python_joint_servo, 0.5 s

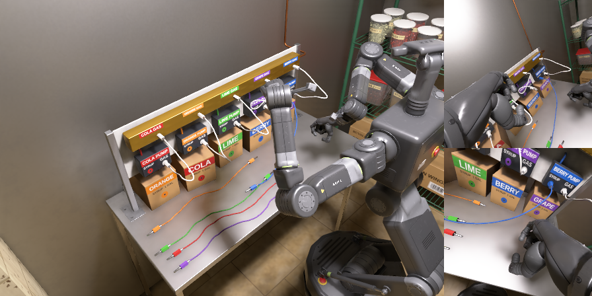R joints 109 9 -105 132 58 -85 139, 321 48 144, 3 24 -97, 99 -12 0, 18, tips 17 24 106, 17 70 108, 6 44 74, -10 40 66, -21 39 59. L joints 75 86 -20 110 122 -77 8, 334 312 458, 21 -42 -88, -78 47 -41, 18, tips 17 -24 106, 17 -70 108, 6 -43 74, -10 -40 66, -22 -39 59. Torso joints 309. Base. Camera -330 1094 1103, 61 -46 -64, -65 -76 -6
right.servo_j([1.898, 0.165, -1.828, 2.297, 1.018, -1.490, 2.420])
right.gripper.move(0.018)
right.move_thumb(0.017, 0.024, 0.106)
right.move_index(0.017, 0.070, 0.108)
right.move_middle(0.006, 0.044, 0.074)
right.move_ring(-0.010, 0.040, 0.066)
right.move_little(-0.021, 0.039, 0.059)
left.servo_j([1.306, 1.501, -0.350, 1.920, 2.135, -1.349, 0.148])
left.gripper.move(0.018)
left.move_thumb(0.017, -0.024, 0.106)
left.move_index(0.017, -0.070, 0.108)
left.move_middle(0.006, -0.043, 0.074)
left.move_ring(-0.010, -0.040, 0.066)
left.move_little(-0.022, -0.039, 0.059)
torso.move(0.309)
base.move(0.000, 0.000, 0.000)

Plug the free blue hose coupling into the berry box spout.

right.servo_j([1.897, 0.165, -1.829, 2.297, 1.017, -1.490, 2.420])
right.move_index(0.017, 0.071, 0.107)
right.move_ring(-0.010, 0.040, 0.065)
right.move_little(-0.022, 0.039, 0.059)
left.servo_j([1.305, 1.503, -0.350, 1.920, 2.137, -1.348, 0.147])
left.move_thumb(0.016, -0.023, 0.106)
base.move(0.002, 0.095, -0.004)
